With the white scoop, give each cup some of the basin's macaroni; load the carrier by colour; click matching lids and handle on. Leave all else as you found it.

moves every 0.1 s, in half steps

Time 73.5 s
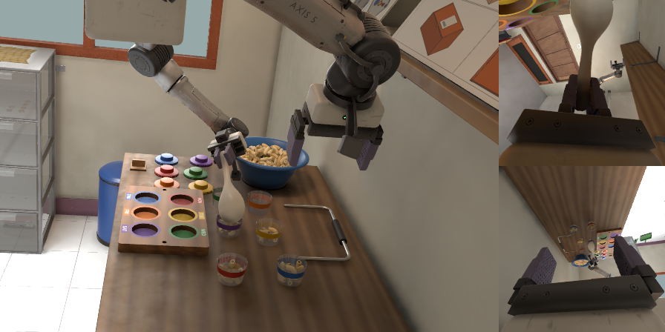C523 R540578449495595531401500484094e473498410 L503653616489508401586451487018e444599667

hold
hold
hold
hold
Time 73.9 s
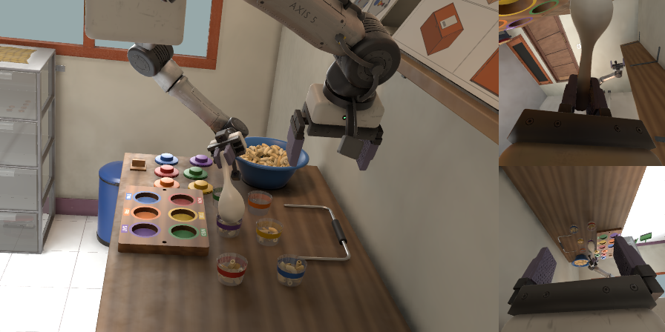C523 R540578449495595531401500484094e473498410 L503653616489508401586451487018e444599667

hold
hold
L496488491509500496500
L490472480520500490500
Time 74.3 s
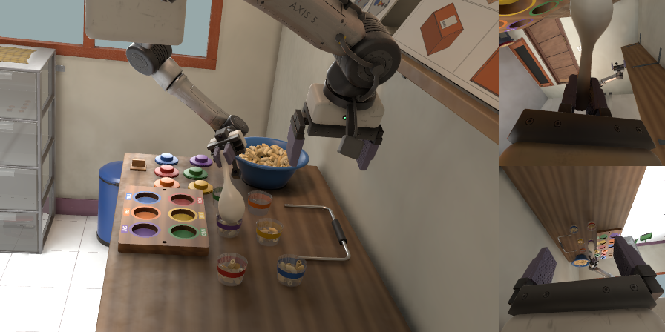C523 R540578449495595531401500484094e473498410 L502651614489513401585449484018e442599668

L481456465535500481500
L476446458544500476500
L482448480541496480500
L496454511534492485500
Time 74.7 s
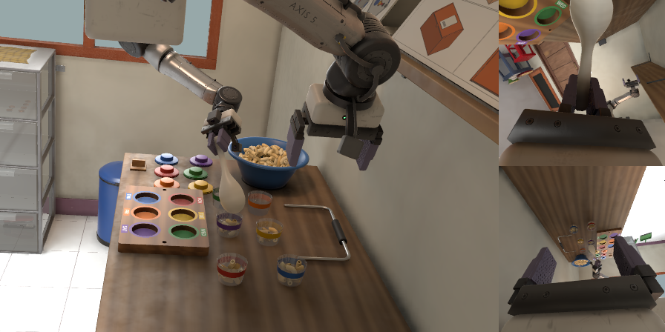C523 R540578449495595531401500484094e473498410 L499641609495543410577444470018e433589679

L504462538527488489500
L509466553522486492500
L513468558522486492500
L515470558522486492500
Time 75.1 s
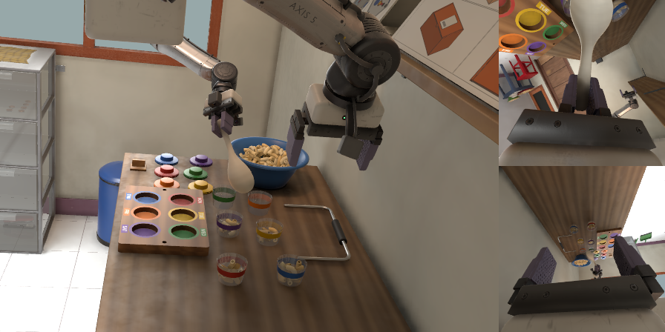C523 R540578449495595531401500484094e473498410 L501633620508558419577445467018e429578689

L517472557522486492500
L517476557520486492500
L517476555520484492500
L519478555522484494500
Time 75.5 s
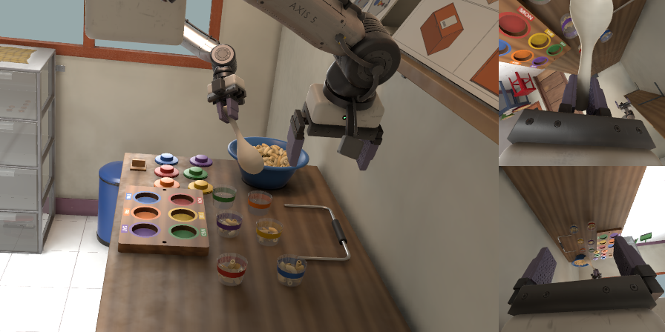C523 R540578449495595531401500484094e473498410 L504628632520569431577446468018e427567696

L527476557521484498500
L539476559517482506500
L556476556510478520500
L571478553505474534500
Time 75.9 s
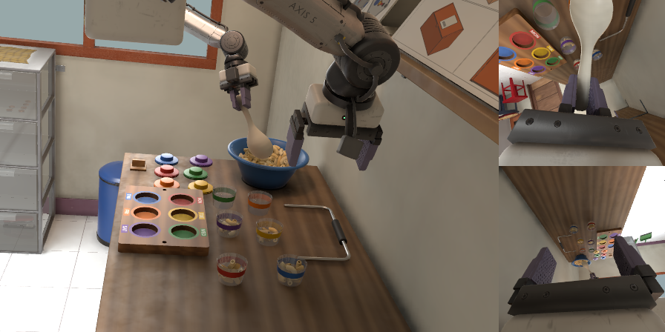C523 R540578449495595531401500484094e473498410 L512623643523577441584454472018e430561699

L581482553500472541500
L583486554499470543500
L580492555499472543500
L576496557498474538500
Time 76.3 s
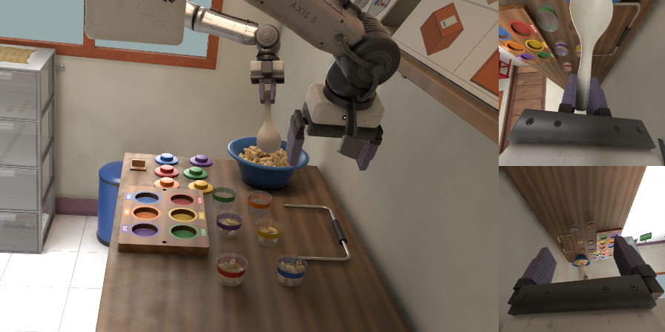C523 R540578449495595531401500484094e473498410 L532620657508583444599487495018e446568696

L562500545498480530500
L541502531500486520500
L519502516500492510500
hold
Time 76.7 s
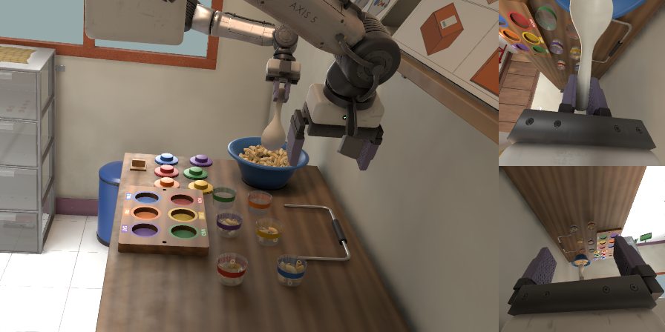C523 R540578449495595531401500484094e473498410 L539620663502583444600501504018e458571694

hold
hold
L500520500
L500540502498500500500
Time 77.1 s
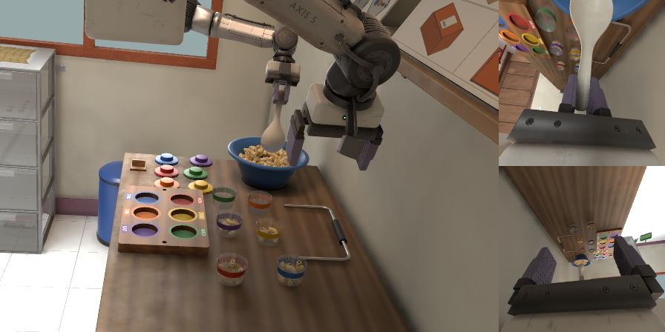C523 R540578449495595531401500484094e473498410 L539623663502583444600500504018e458572693

L500558500496500501500
L500568502
L501564494506500499500
L501554486515500499500
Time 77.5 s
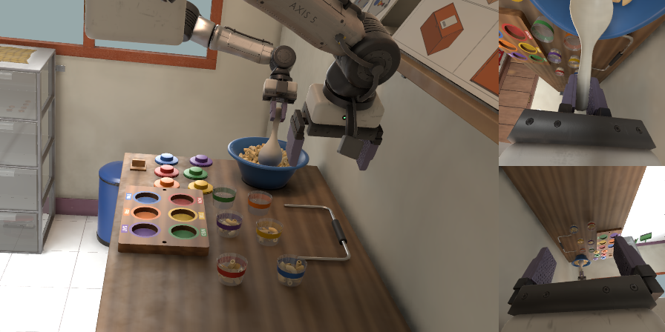C523 R540578449495595531401500484094e473498410 L539636662502584445600500504018e459577689

L502548480522500501500
L501548476526500501500
L501548474531500500500
L501548476535500501500
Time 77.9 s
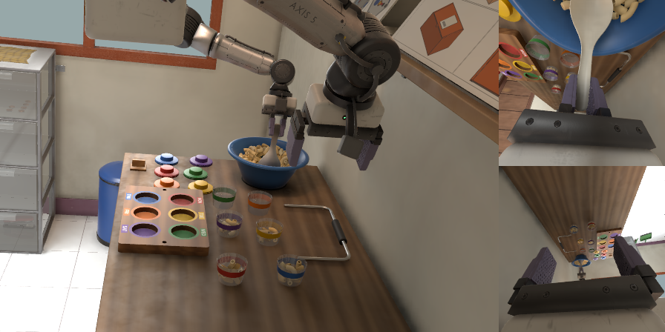C523 R540578449495595531401500484094e473498410 L540646658501592460600500504018e461581686

L500544480538500502500
L500542482540500502500
L499542487540500502500
L499540496536500501500
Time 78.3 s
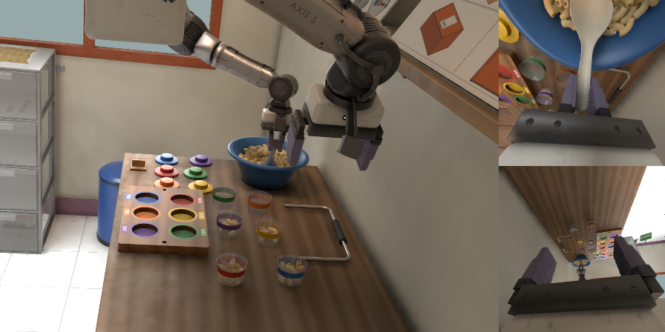C523 R540578449495595531401500484094e473498410 L540656653500600492600501504018e465585681

L500530508529500500500e517506487
L500520520522500501500
L499516524520500502500
L498516522520500502500
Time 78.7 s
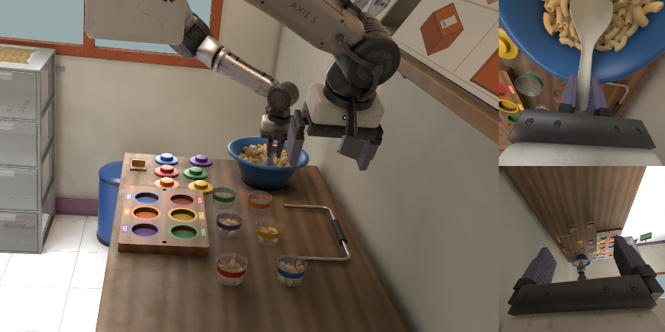C523 R540578449495595531401500484094e473498410 L540661657499600508600501504018e468586679

L500514520522502501500
L498510518524500501500
L498498508526500501500
L501488496526500501500
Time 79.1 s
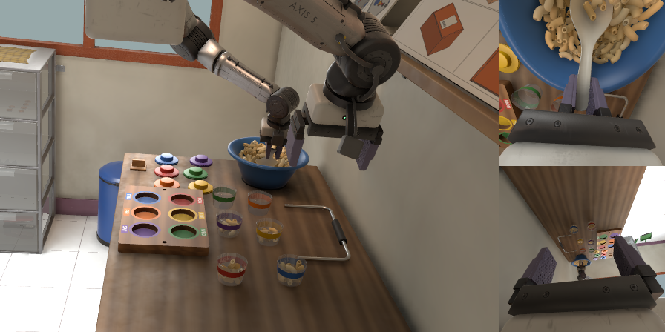C523 R540578449495595531401500484094e473498410 L539662659498597526600501504018e470587677

L502476488520500500500
L501462486
L498440481490502498500
L492424478473506494500e475468542
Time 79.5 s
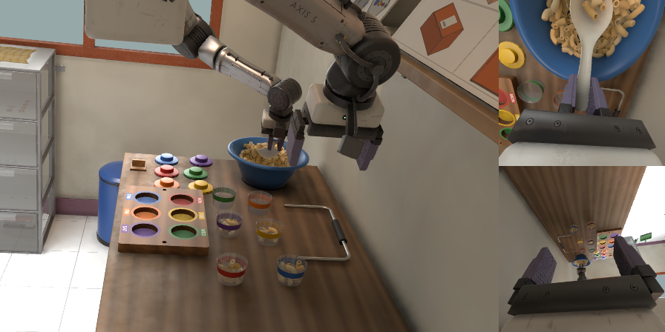C523 R540578449495595531401500484094e473498410 L539651655500596527600499503018e470586678

L476434479468520485500
L457456483470532477500
L443474488471536474500
L446480495472536470500
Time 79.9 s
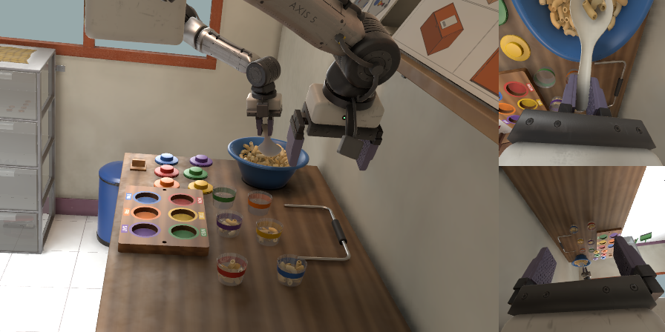C523 R540578449495595531401500484094e473498410 L531643652517598506598484485018e456577690

L451484502474536470500
L452490504475534472500
L464494507480526478500
L476496507487518485500
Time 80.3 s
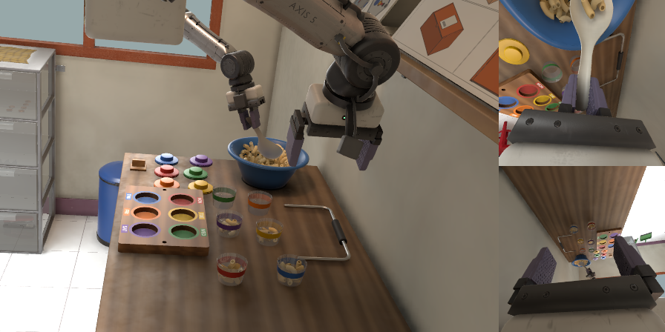C523 R540578449495595531401500484094e473498410 L521640653536591481585460467018e441565698

L489498504493510493500
L496500499500504498500
L499500487512502500500
L495496474525504499500
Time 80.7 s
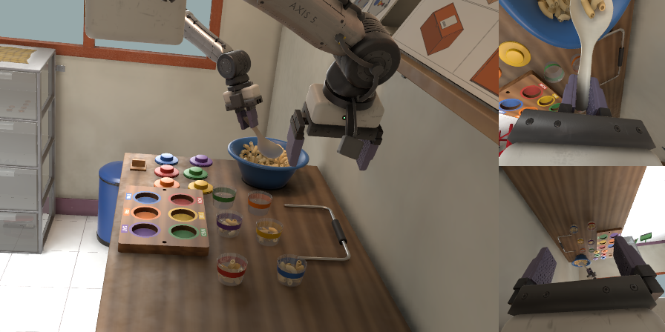C523 R540578449495595531401500484094e473498410 L520640652537592484583460462018e439563699

L492494462541508498500
L489494453553510499500
L491496455559510500500e533566460
L491498463557510500500
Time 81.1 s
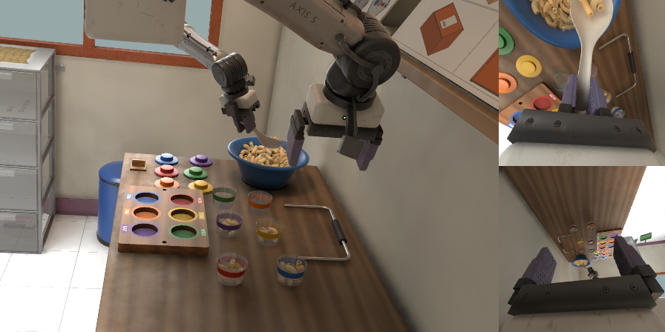C523 R540578449495595530401500484094e473498410 L518639643538591517579478443018e443575692

L493498476543508499500
L493500484529506498500
L497502495516502499500
hold
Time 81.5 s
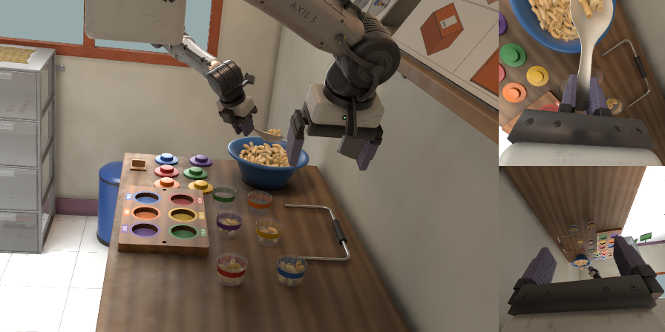C523 R540578449495595531401500484094e473498410 L517639640539586533577489437018e447583686

hold
hold
hold
hold
